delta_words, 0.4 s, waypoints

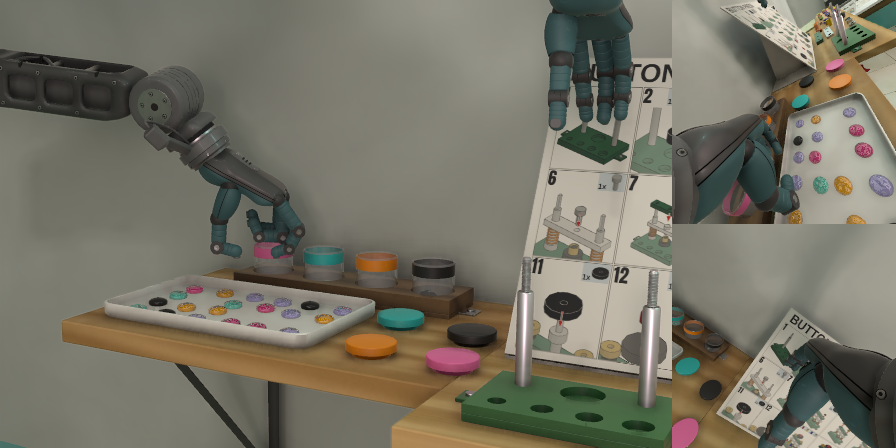R 228 61 958, 0 100 0, 49 0 87, 96, tips 15 -12 123, 21 106 124, 4 106 125, -13 107 122. L -96 255 1197, 1 100 2, -100 1 4, 20, tips 17 -22 107, 17 -72 108, 6 -43 74, -10 -40 66. Camera 312, 0 17 98, 100 0 0

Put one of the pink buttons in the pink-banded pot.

R right 0 L left 29 down 33 near 22 tipnear 1 ccw 3 tipleft 1t500500500i500500500m500500500r500500500
